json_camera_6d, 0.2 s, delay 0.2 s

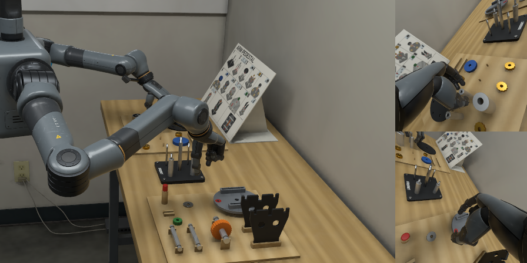R 20 97 1650, -7 92 39, 59 -27 76, 32, tips 17 13 123, 26 79 125, 6 44 75, -13 40 67. L -144 -51 2139, -7 92 38, -96 -17 24, 27, tips 17 -25 123, 26 -69 124, 6 -68 124, -13 -40 67. Base. Camera 1723, 6 -92 -39
{"right": {"position": [0.020, 0.097, 1.650], "rotation": [-0.801, -0.286, 0.526, 0.594, -0.273, 0.757], "gripper": 0.032, "thumb": [0.017, 0.013, 0.123], "index": [0.026, 0.079, 0.125], "middle": [0.006, 0.044, 0.075], "ring": [-0.013, 0.040, 0.067]}, "left": {"position": [-0.144, -0.051, 2.139], "rotation": [-0.286, 0.351, -0.892, -0.956, -0.169, 0.240], "gripper": 0.027, "thumb": [0.017, -0.025, 0.123], "index": [0.026, -0.069, 0.124], "middle": [0.006, -0.068, 0.124], "ring": [-0.013, -0.040, 0.067]}, "base": [0.000, 0.000, 0.000]}

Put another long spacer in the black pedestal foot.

{"right": {"position": [0.020, 0.097, 1.650], "rotation": [-0.801, -0.286, 0.526, 0.594, -0.273, 0.757], "gripper": 0.032, "thumb": [0.017, 0.013, 0.124], "index": [0.027, 0.079, 0.125], "middle": [0.006, 0.044, 0.075], "ring": [-0.013, 0.040, 0.067]}, "left": {"position": [-0.145, -0.046, 2.141], "rotation": [-0.286, 0.351, -0.892, -0.956, -0.168, 0.240], "gripper": 0.016, "thumb": [0.017, -0.030, 0.123], "index": [0.025, -0.062, 0.124], "middle": [0.006, -0.060, 0.124], "ring": [-0.013, -0.040, 0.066]}, "base": [0.000, 0.000, 0.000]}
